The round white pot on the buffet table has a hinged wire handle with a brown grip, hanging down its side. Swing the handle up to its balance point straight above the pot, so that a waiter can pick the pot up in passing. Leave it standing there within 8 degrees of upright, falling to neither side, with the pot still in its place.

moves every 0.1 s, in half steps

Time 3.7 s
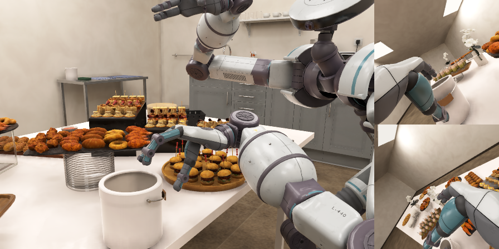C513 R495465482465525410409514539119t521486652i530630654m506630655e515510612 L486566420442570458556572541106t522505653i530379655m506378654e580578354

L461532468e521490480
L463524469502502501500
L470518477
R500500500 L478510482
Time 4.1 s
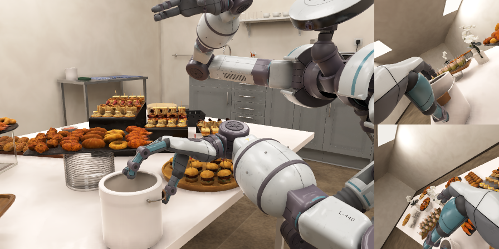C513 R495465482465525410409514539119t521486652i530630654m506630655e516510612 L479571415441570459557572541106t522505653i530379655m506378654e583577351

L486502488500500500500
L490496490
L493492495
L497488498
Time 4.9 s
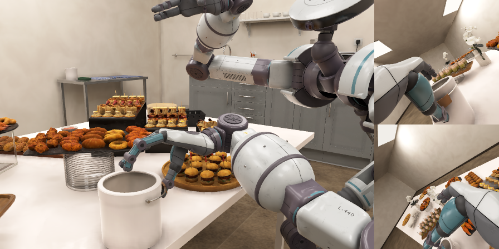C513 R495465482465525410409514539119t521486652i530630654m506630655e515510612 L478565414441570459557572541107t522506653i530379655m506378654e582575350

L502448501503500495500e477480501
L497440498507500490500e472476502
L488436489510500485500t500499500e466470503
L479438485513500482500e465468505
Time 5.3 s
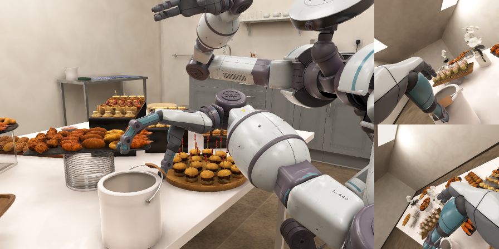C513 R495465482465525410409514539119t521486652i530630654m506630655e515510612 L477553413447576463562565544107t521506654i530379655m506378654e577570350

L472442478514500483500e468468504
L467448474514500483500
L466460472511500484500
L466468472508500489500
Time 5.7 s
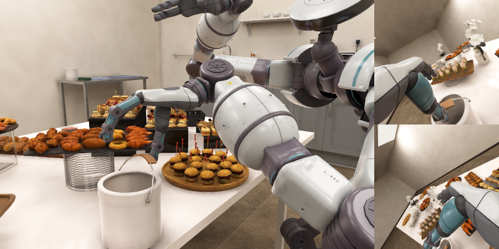C513 R495465482465525410409514539119t521486652i530630654m506630655e515510612 L471544408457585470569552550107t521506653i530379655m506378654e570564352

L469476474505500493500
L473480476502500497500
L477486481
L483490486502500501500
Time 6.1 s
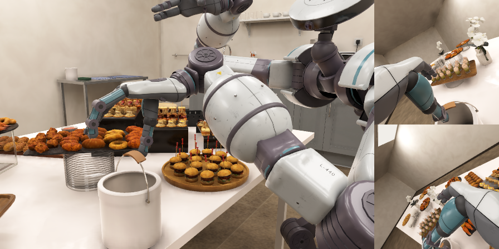C513 R495465482465525410409514539119t521486652i530630654m506630655e515510612 L466541404460587471571550551107t521506653i530379655m506378654e568561352

L488496489
L493498493e503492495
L495500497
hold
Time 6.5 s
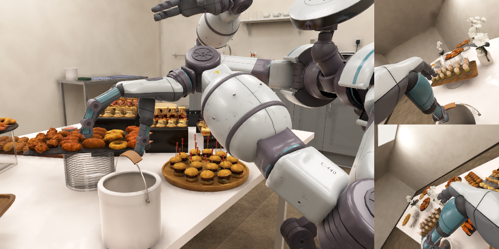C513 R495465482465525410409514539119t521486652i530630654m506630655e516510612 L464540403459587472570550551107t521506653i530379655m506378654e568560351

L500500500
hold
L502500501t500502500i500498500m500498500
L510496507t500506499i500497500m500494500
L519492515t500508498i500492499m500492500
L530476523
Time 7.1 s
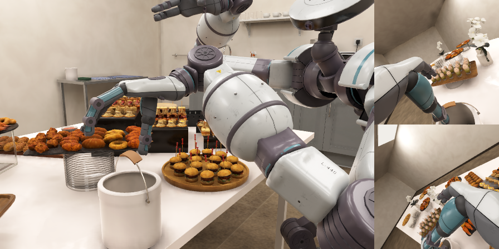C513 R495465482465525410409514539119t521486652i530630654m506630655e516510612 L466539404459587472570550551117t521511653i530374654m506373655e568560351

L537462531
L540446530
L537440531e468464507
L534440528e476422486
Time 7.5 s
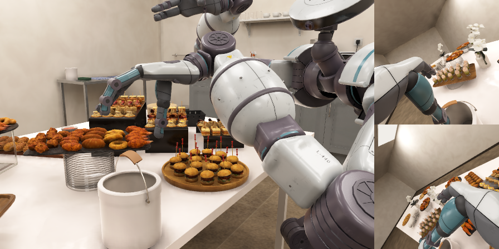C513 R495465482465525410409514539119t521486652i530630654m506630655e516510612 L474530410459587472570550551119t521514651i530370653m506370654e563556353

L527446524e492382465
L525454517e506372460
L523458516e510382468
L520462516501502498500e510396478
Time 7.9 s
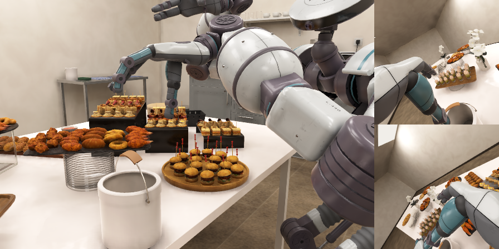C513 R495465482465525410409513539119t521486652i530630654m506630655e516510612 L479520414459586471570550551119t521514651i530370653m506370654e563533347

L522458518e510396485
L527452521e511388491
L530446523e511392495
L528452519e513408499
